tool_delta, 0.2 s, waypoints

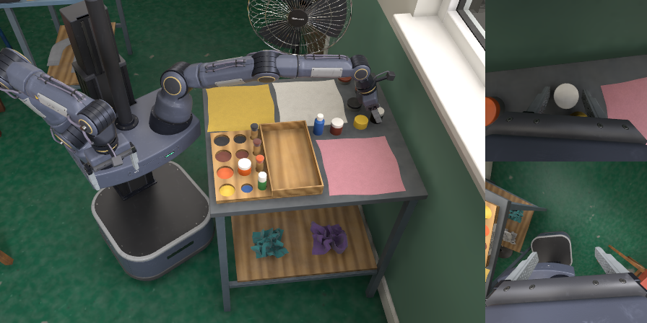R -362 1021 829, 0 100 0, -80 0 -60, 110. L 485 1200 1261, 46 89 -5, -11 0 -99, 62. Base. Camera 1238, -1 76 65, 100 1 0

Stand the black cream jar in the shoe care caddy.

R500500500500500500500 L501500499500501499496 B500500500
